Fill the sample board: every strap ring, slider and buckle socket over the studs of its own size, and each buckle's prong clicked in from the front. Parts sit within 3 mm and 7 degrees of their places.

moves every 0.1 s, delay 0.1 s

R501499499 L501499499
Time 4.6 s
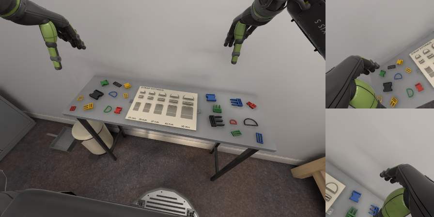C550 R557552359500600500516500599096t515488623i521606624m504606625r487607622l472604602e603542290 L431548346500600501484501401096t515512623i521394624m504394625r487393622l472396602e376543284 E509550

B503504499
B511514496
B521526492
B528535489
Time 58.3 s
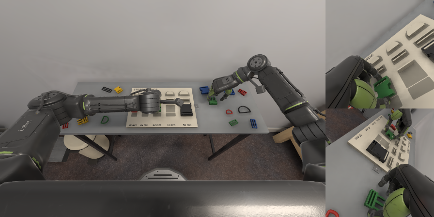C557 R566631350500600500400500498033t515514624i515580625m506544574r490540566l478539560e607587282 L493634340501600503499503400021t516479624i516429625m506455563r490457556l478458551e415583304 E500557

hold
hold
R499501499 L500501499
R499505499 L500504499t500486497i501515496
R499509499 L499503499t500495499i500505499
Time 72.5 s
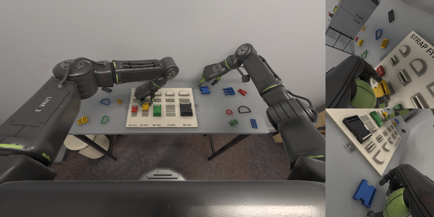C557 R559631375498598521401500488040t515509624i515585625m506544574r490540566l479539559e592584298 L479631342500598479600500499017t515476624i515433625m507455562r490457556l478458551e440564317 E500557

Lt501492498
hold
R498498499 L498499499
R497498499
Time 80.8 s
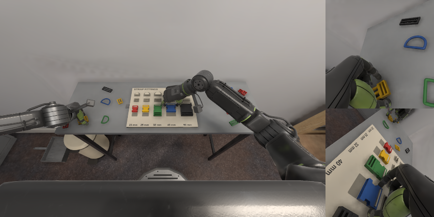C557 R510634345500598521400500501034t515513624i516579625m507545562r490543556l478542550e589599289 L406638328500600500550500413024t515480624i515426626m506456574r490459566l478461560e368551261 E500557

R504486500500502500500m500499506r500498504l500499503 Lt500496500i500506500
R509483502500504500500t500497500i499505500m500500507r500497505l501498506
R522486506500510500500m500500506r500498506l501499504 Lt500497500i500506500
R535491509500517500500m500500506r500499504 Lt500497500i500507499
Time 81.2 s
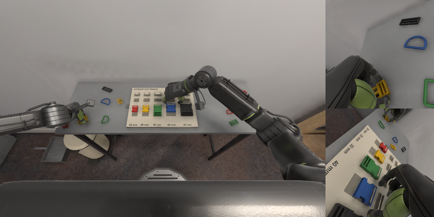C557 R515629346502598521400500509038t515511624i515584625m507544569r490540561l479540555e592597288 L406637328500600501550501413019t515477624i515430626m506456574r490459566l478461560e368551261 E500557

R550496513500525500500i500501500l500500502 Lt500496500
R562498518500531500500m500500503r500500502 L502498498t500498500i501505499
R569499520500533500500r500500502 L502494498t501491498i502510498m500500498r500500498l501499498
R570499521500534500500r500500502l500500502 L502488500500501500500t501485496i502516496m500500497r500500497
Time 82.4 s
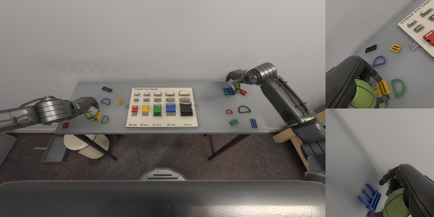C557 R593630369520598503485500599040t515509624i515585625m507544574r490540566l479539559e612591272 L427628327499600500491500400015t515475624i515433625m506456566r490460560l479460554e367550259 E500557

R509501503500505500500 L548499497501541499500
L548499497500541499500m500499498r500499498l500499498
R499499499 L549499498500540499500
L548499498500540499500e523493543
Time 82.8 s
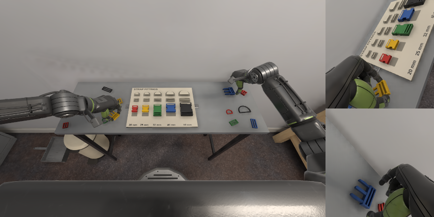C557 R597631370521598502491500600040t515509624i515585625m507544574r490540566l479539559e611591273 L452628326499600501429500429016t515475624i515433625m506455563r490458557l478459551e373547275 E500557

L546501497500539500500r500499499e526494543
L545503498500537499500
L540506498500534499500
L534509499500529500500
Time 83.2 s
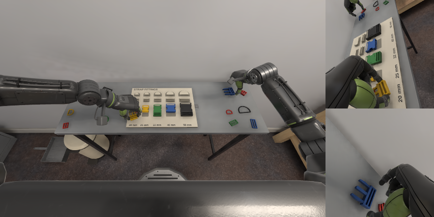C557 R596632370521598502491500600040t515509624i515585625m507544574r490540566l479539559e611591272 L469629325500600500404500472016t515475624i515433625m506455563r490458556l478459551e382545289 E500557

L526508498500522499500
L516506497500514499500
L507503498500507499500
hold
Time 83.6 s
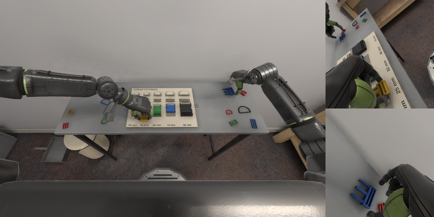C557 R596632369521598502491500600040t515509624i515585625m507544574r490540566l479539559e611591272 L479633324500600500400500500016t515475624i515433625m506455563r490457556l478459551e392549299 E500557

hold
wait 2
L499499499
R498498500 L498499499
hold
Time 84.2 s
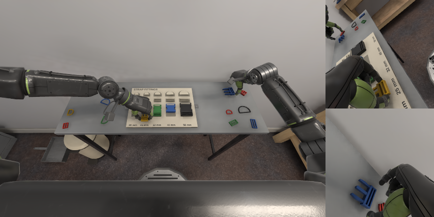C557 R596632370521598502491500600040t515509624i515585625m507544574r490540566l479539559e611591272 L479633324501600500400501501016t515475624i515433625m506455563r490457556l478459551e392550300 E500557

hold
hold
L499501500501501501500
L499503501501502501500
L499504501501502500500
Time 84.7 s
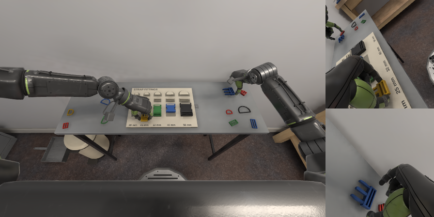C557 R596632370521598502491500600040t515509624i515585625m507544574r490540566l479539559e611591272 L479633324500600500400500502016t515475624i515433625m506455563r490457556l478459551e392550300 E500557

L499504501501502500500
L499502504
L500501505
L500500508
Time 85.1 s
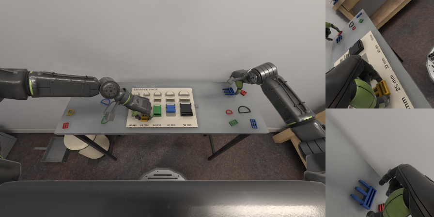C557 R596632370521598502491500600040t515509624i515585625m507544574r490540566l479539559e611591272 L479635326500600502400500504016t515475624i515433625m506455563r490457556l478459551e393552300 E500557

L500499510
L499499511
L499499510t501487497i502514497
L500499506t501496499i501505499
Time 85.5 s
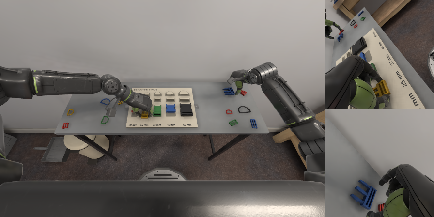C557 R596632370521598502491500600040t515509624i515585625m507544574r490540566l479539559e611591272 L479635331500600501400500504016t515475624i515433626m506455563r490457556l478459551e394554301 E500557

Lt500501500i500499500
Lt500503500i500497500
Lt500504500i500496500
L499499499
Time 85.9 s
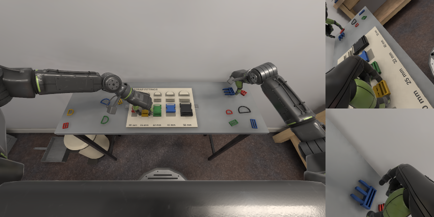C557 R596632370521598502491500600040t515509624i515585625m507544574r490540566l479539559e611591272 L479635332500600501400500504020t515478624i515430626m506455563r490457556l478459551e395554302 E500557

Lt500501500i500497500m500500502r500501501l500501501
Lm500501506r500503503l501502503
L499499498m500500506r500502506l501502505
L499499494m500500506e498496499
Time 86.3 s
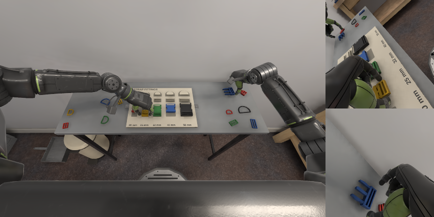C557 R596632370521598502491500600040t515509624i515585625m507544574r490540566l479539559e611591272 L479635332500600502400500504023t515479624i515427626m506456567r490460558l478460553e395554301 E500557

L499499489500499500500m500500505r500500503e498494499
L497499485500493500500m500501504r500500502l500500502e494489496
L494499484500485500500m500500502r500500502e492486494
Re499501501 L489499486500480500500m500500501r500500502l500500502e487490489
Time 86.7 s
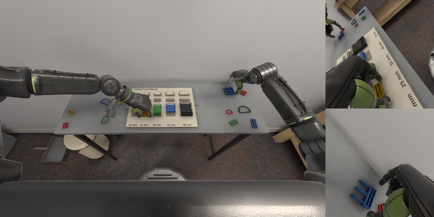C557 R596631370521598502491500600040t515509624i515585625m507544574r490540566l479539559e611591272 L478635328500600502400500500023t515479624i515426626m506456572r490460562l479461556e393551301 E500557

L486499490500478500500m500500501r500500502l500500502e482499485
L488499495500482499500r500500502e485503487
Re499501501 L493499499500489499500m500500501l500500502e492504492
L497499506
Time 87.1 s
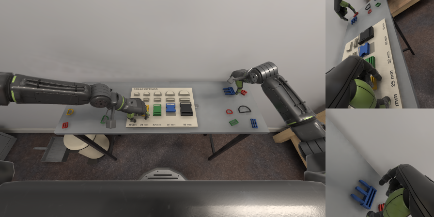C557 R596631370521598502491500600040t515509624i515585625m507544574r490540566l479539559e611591273 L473634324500600501404500471023t515479624i515426626m506457573r490460565l478461559e387548295 E500557

R500500499 L499500511
L500500513
L499498514
L498498513i498496500
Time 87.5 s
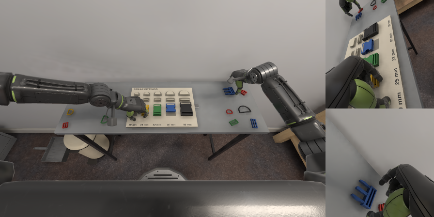C557 R596631370521598502491500600040t515509624i515585625m507544574r490540566l479539559e611591273 L473635327500600500405501468021t515479624i517430625m506457574r490460566l478461560e388548296 E500557

L498499512i498494500
L498499511i496492500
L497498509i495491500
L497498501i494489500
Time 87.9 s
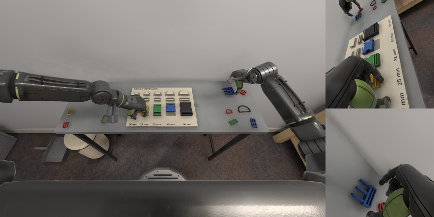C557 R596631370521598502491500600040t515509624i515585625m507544574r490540566l479539559e611592274 L473635329500600500405500469019t515479624i518433625m506457574r490460566l478461560e389548298 E500557

L498498494502499501500i494488500
L502499493501506501500i494490500
L506499495500514500500i496492501e505502505
L512498501500521500500e509513508
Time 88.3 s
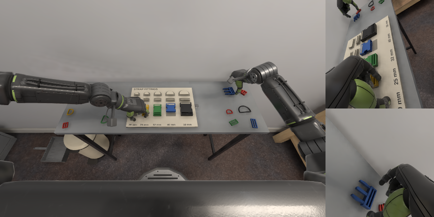C557 R596631370521598502491500600040t515509624i515585625m507544574r490540566l479539559e611591273 L473635326499600501404500473024t515479624i514423625m506457574r490460566l478461560e389548296 E500557

L515498506500524500500i501504500e513518511
L511499512500516499500i502507500
L504499516500506499500t500496500i502506500
L500499511i501506500
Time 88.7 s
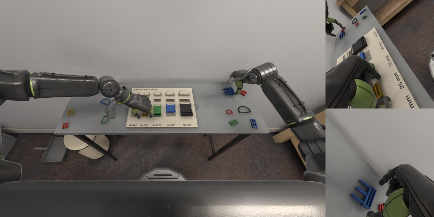C557 R596632370521598502491500600040t515509624i515585625m507544574r490540566l479539559e611592272 L478635329500600501400500501024t515479624i514423625m506457574r490460566l478461560e393554300 E500557

Li500506500
L499499499t500497500i500506500
Lt500497500i500506500
Lt500499500i500503499
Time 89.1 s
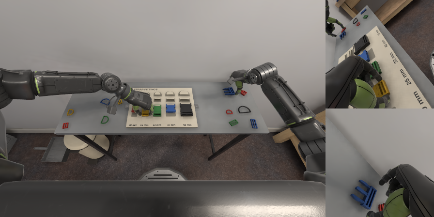C557 R596632369521598502491500600040t515509624i515585625m507544574r490540566l479539559e611592272 L479635332500600501400500502017t515476624i515430626m506457574r490460566l478461560e394555301 E500557

Lt500492498i501509497m500500498r500500499l501500498
Lt501486496i502515496m500500497r500500497
Lt501483496i502516496m500500497l501500497
L499499497i502516496m500500497r500500497l501500497
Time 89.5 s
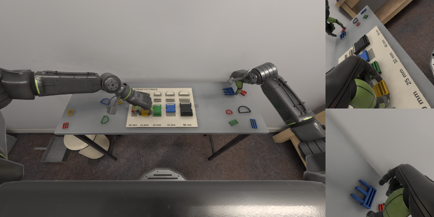C557 R596632370521598502491500600040t515509624i515585625m507544574r490540566l479539559e611592272 L479635332500600501400500502015t515475624i515432625m507456572r490460564l479461558e394555301 E500557

L499499495t502484496m500500497r500500497
Lm500500497r500500497l501500498
Lm500500497r500500497l500500498
hold
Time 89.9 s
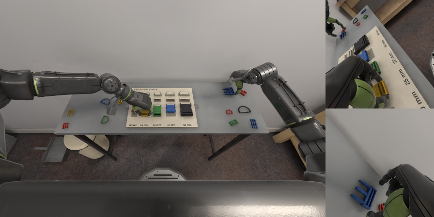C557 R596632369521598502491500600040t515509624i515585625m507544574r490540566l479539559e611592272 L478635331500600501400500501015t514474624i515432625m507456569r490460561l480461555e393555300 E500557

Lm500500497r500499497l500500498
Lt503487497i502512497
R499501499 Lt501496499i501504499m500500501r500500501l501500500
R499504499501500499500 Lt500501500i500499500l500500501
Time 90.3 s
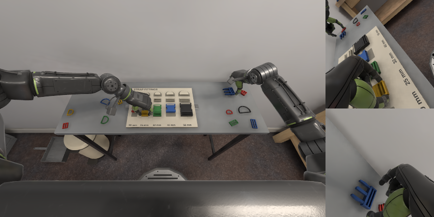C557 R596632369521598502491500600040t515509624i515585625m507544574r490540566l479539559e611592272 L478635331500600501400500501016t514475624i515431625m507456565r491460558l479461553e393555300 E500557

R498508498 Lt500503500i500497500
R499511498 Lt500503500i500497500
R500510499 L500496499
R499506500t500505500i500495500 L499491500t501502500m500500501r500500501l500500501
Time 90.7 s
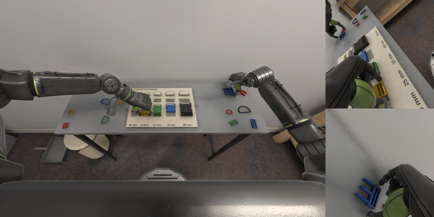C557 R596636369521598502491500600040t515509624i515585625m507544574r490540566l479539559e610593271 L478635330500600501400500502020t513478624i515428625m507456567r491460560l479461554e393555300 E500557

L496486499500501500500m500500504r500500502l500500503
R499500499i500495500 L492484498500503500500t501502500i500499500m500500505l500500503
Rt500504500i500495500 L481487496499508500500m500500505r499500502l500500503
Ri500495500 L468491495498514500500m500500502r499500502
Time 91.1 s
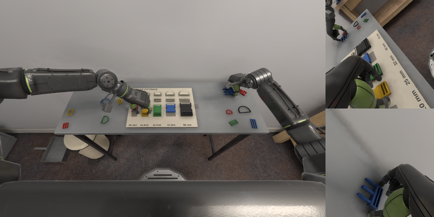C557 R596637370521598502491500600033t515514624i515580625m507544574r490540566l479539559e609594271 L476630330500600501400500505022t514479624i515427625m507457571r491460562l479461557e391553299 E500557

Rt500503500i500495500 L453496493498519500500m500500502l500500502e482502482
Rt500504500i500498500 L442498492497523500500r500500502e483500482
Rt501505500i501495500r500500499 L436498492497526500500r500500502e486501484
R500497499t501512499i501488498m500500497r500500497l500500498 L435499492497527500500r500500502l501500501e489501486
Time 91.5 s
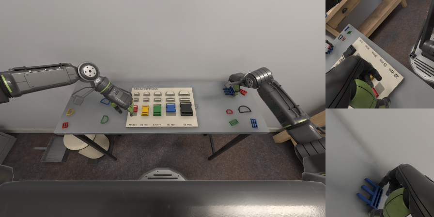C557 R596637370521598502491500600029t515516624i515576626m507544574r490540566l479539559e610593272 L454627328499600498406500535023t514480624i515427625m507457574r490460564l478461559e384553291 E500557

R500493499t501517497i502482496 L434499491497527501500r500500502e493500491
R499488499m500500497r500500497l501500497 L434500491497528502500t501500500e496498495
R495482496500503500500t501519496i502482496m500500497r500500497 L434500491497528503500
R488477492500507500500m500500497r500500497l501501497 L434500491497527504500
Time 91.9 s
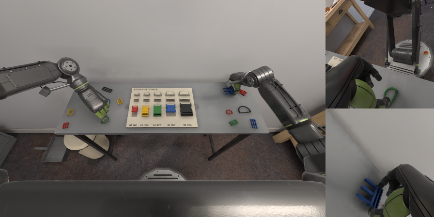C557 R595633369521598502493500600027t515517624i515574625m507544570r490540562l479539557e610593272 L422628324496600495432501573023t515480624i515427625m507457574r490460566l479461560e379553285 E500557

R476481486500513500500m500500497r500500497 L434501491497527504500
R464488480500520500500m500500497r500500497l500500498 L435504491498527504500e498498498
R452495474500526500500m500500497r500500497l500500498 L443507492498523503500e499497499
R445498470500530500500 L452508493498519503500
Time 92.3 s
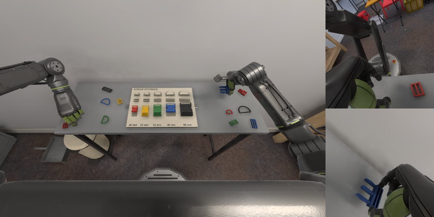C557 R580627361521598497521499598027t515517624i515574625m507544566r491540559l479540554e604598275 L395630321490599494464502593023t515480624i515427625m507457574r490460566l479461560e377553283 E500557

R443499468499532500500m500500497r499501498l500501498 L467507495499514503500
R443499471500530500500e453517525 L480505497500509503500
R452496482501519501500e483485534 L491502499
R477498489499510500500m500501499r500502499l500501499e518452537
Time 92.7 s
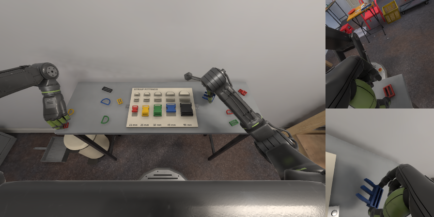C557 R556626350517598491557498582027t515517624i515574625m507544563r490540557l479541552e590601286 L385632320487599495477502597023t515480624i515427625m507457574r490460566l479461560e378553282 E500557

R498502490497509499500e523451528
R501503490498509500500e509470517 L502498499
R493501492499507501500e499481514
R490499494499505501500e497480516
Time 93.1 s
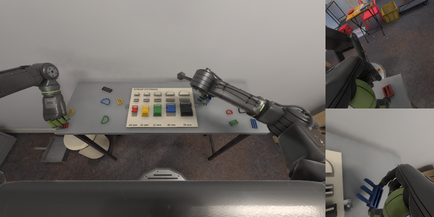C557 R554628346516598487565499576027t515517624i515574625m507545563r490542556l478542551e595588293 L384632320486599495477502597023t515480624i515427625m507457574r490460566l479461560e377553282 E500557

R491499494499505500500e497477516
R491499493500506500500e495478515
R492499494500506500500e493481514
R492500494499506500500e492484513
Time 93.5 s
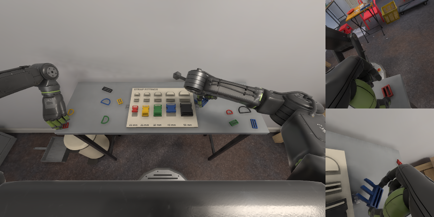C557 R549628344515598486572499569027t515517624i515574625m507545563r490542556l478542551e593578301 L385633320486599495477502597023t515480624i515427625m507457574r490460566l479461560e377553282 E500557

R491499493499506500500e491485512
R478499486500512501500e478474521
R459499476500523501500e456465531
R448499470500531500500e441470530
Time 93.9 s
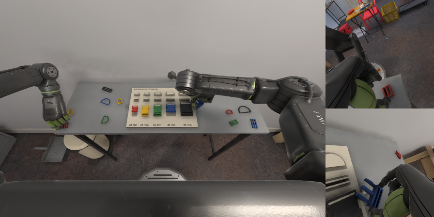C557 R538628338511598483585500553027t515517624i515574625m507545563r490542556l478542551e582567310 L384632320486599495477502597023t515480624i515427625m507457574r490460566l479461560e377553282 E500557

R445501468500533499500e438483521
R449506470500530500500e443489513
R456510473499525501500e451492507
R468509480499519501500e463493503
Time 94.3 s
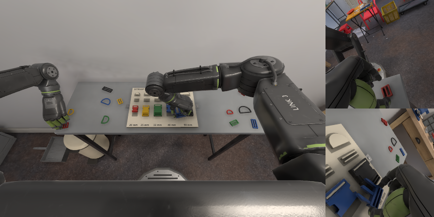C557 R518630327504598480599499516027t515517624i515574625m507545563r490542556l478542551e564562316 L385633320486599495477502597023t515480624i515427625m507457574r490460566l479461560e378553282 E500557

R480506487500512501500e473492502
R489503493500507501500e485494501
R496501496
hold
